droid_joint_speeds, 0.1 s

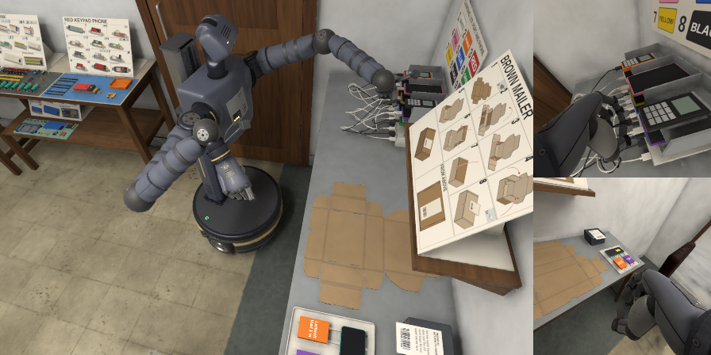R joints 82 86 -37 124 -101 104 -98, 420 -399 1040, 24 24 -94, 71 -70 0, 13, tips 17 28 106, 17 67 108, 6 43 74, -10 40 66, -22 39 60. L joints 115 17 -121 57 -96 103 -33, 684 286 956, 36 13 -92, 36 -93 1, 0, tips 19 -36 106, 22 -56 108, 6 -45 62, -11 -43 55, -22 -42 50. Torso joints 520. Base. Camera 768 -862 1804, -34 54 -77, 88 46 -6

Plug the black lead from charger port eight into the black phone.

[-0.01, 0.00, -0.01, -0.01, -0.01, -0.01, -0.01, 0.86, 0.000, 0.000, 0.000, 0.000, 0.000, 0.000, 0.000, 0.000, 0.000, 0.000, 0.000, 0.000, 0.000, 0.000, 0.000, -0.01, -0.01, 0.00, -0.03, 0.00, 0.00, -0.01, 1.00, 0.000, 0.013, 0.005, -0.007, -0.014, 0.006, 0.000, 0.000, 0.000, 0.000, 0.000, 0.000, 0.000, 0.000, 0.000, 0.000, 0.000, 0.000, 0.00]
